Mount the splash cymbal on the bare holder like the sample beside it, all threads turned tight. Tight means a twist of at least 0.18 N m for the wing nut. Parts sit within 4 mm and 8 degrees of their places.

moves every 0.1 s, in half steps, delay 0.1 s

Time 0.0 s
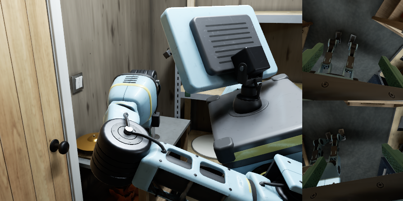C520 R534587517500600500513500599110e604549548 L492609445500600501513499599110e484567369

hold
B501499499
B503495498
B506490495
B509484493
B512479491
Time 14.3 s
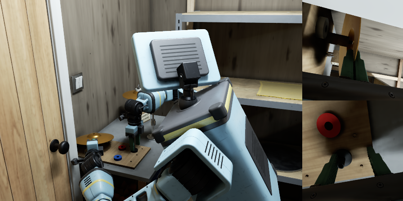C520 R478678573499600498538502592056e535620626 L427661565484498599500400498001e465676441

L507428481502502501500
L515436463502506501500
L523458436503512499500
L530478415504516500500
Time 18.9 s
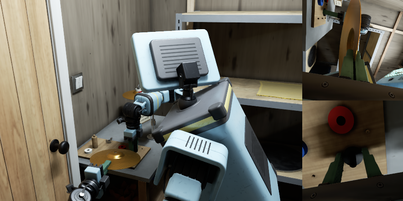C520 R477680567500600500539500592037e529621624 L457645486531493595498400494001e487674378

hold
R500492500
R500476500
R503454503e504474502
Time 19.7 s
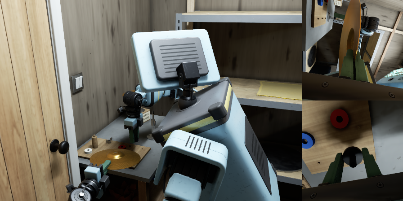C520 R478664570500600500540500591036e531614625 L457645486531493595498400494001e487674378

R532422554500512500500
R535428558498512499500
R534430560498512499500
R535432562500512500500
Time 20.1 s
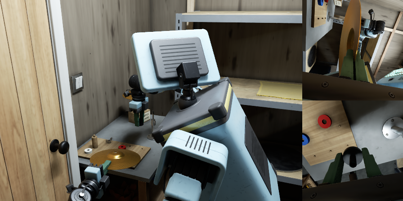C520 R485648582500600500548501588036e543610628 L457645486531493595498400494001e487674378

R536434565501512498500
R538448570501514498500
R544468577500514500500
R544490577500512500500
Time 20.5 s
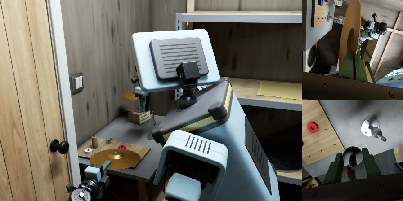C520 R493635597500600500556500583036e554608630 L457645486531493595498400494001e487674378

R537510568500510500500
R525524547501506498500
R511528523
R503524508
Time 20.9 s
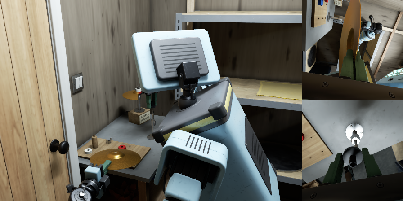C520 R500638609500600500561500579036e567612631 L457645486531493595498400494001e487674378

hold
hold
hold
R504508500
R508516502
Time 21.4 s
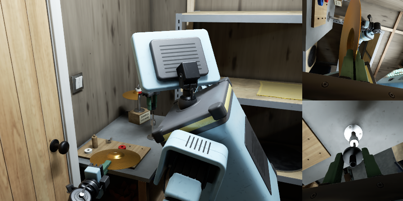C520 R500640610500600500561500579036e568613631 L457645486531493595498400494001e487674378

R505514503
R502508501
R500506500
R499506502
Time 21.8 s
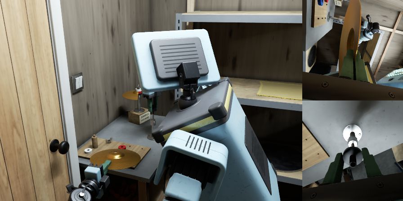C520 R501642610500600500561500579036e570613631 L457645486531493595498400494001e487674378

R499506502
R499506502
R500506500
R501506498
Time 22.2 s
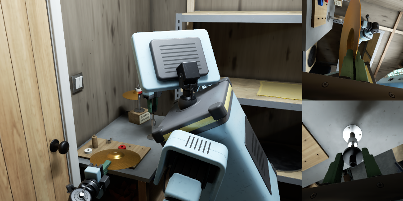C520 R501644611500600500561500579036e570614631 L457645486531493595498400494001e487674378

hold
hold
hold
R500512500
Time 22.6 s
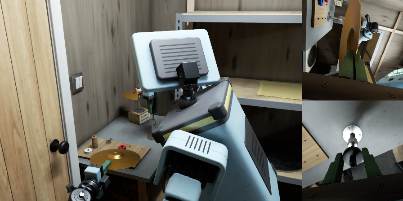C520 R501644610500600500561500579036e571614631 L457645486531493595498400494001e487674378

R500524500
R500534500
R500538500
R500546500500500500500
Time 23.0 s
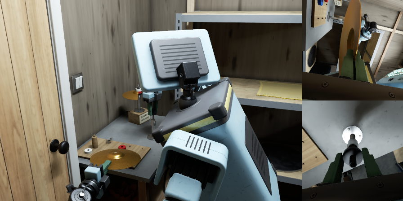C520 R501648610500600500561500579037e572615631 L457645486531493595498400494001e487674378

R500552500
R498532499
R499512497
hold
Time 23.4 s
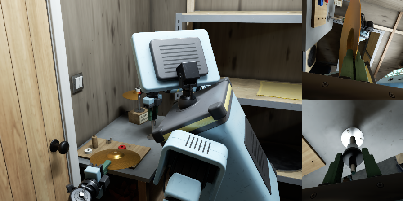C520 R501656610500600500561500579036e573616631 L457645486531493595498400494001e487674378

R500502500
hold
hold
R498500499500500500520
hold
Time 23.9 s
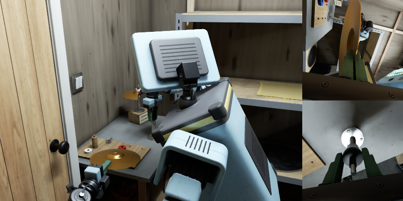C520 R501656610500600500561500579036e573616631 L457645486531493595498400494001e487674378

R500500500
hold
R500496500
R500482500
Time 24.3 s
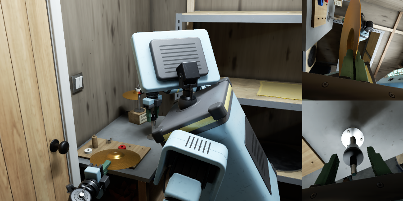C520 R501656610500600500561500579056e573616631 L457645486531493595498400494001e487674378

R500464500
R501440498e489480499 Le502504501
R496424494
R477426478500498500500
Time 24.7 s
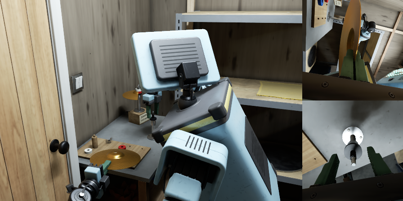C520 R501649610500600500561500579056e572614631 L457645486531493595498400494001e487674378

R455446459500492500500
R436478444500490500500
R427508438500490500500
R427534438500488500500
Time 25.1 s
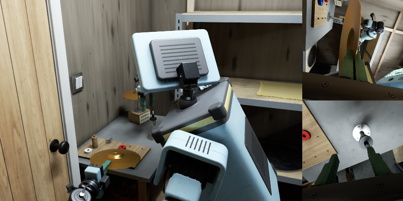C520 R492637603500600500558500582056e559609631 L457645486531493595498400494001e487674378

R431548440500488500500e425498485
R434556443502488501500e429500483
R437556445502488501500
R437560445500486500500
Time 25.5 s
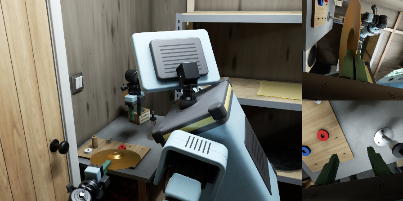C520 R477646589500600500550500587056e541608628 L457645486531493595498400494001e487674378

R438562447499486502500
R445558453499490502500
R454552461500492500500
R469538472500494500500
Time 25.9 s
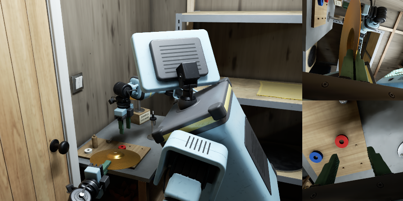C520 R464659578500600500542500591056e527612622 L457645486531493595498400494001e487674378

R480524482499496502500
R491512491
hold
hold
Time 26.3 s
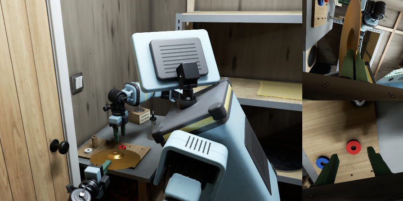C520 R459665574500600500539500592056e521615619 L457645486531493595498400494001e487674378

hold
R503512499
R507526499
R507538499
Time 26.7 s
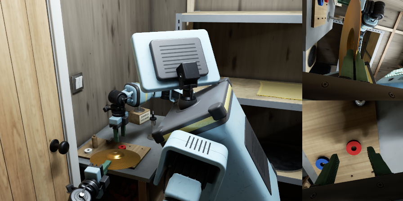C520 R460667573500600500539500592056e521615619 L457645486531493595498400494001e487674378

R507542499502498501500
R504542500e502510501
R503540499500500500500
R500532500
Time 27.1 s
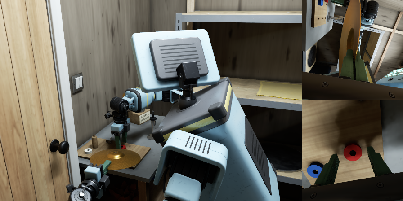C520 R461676573500600500538500592056e522619620 L457645486531493595498400494001e487674378

R500524500
R500512500
hold
hold
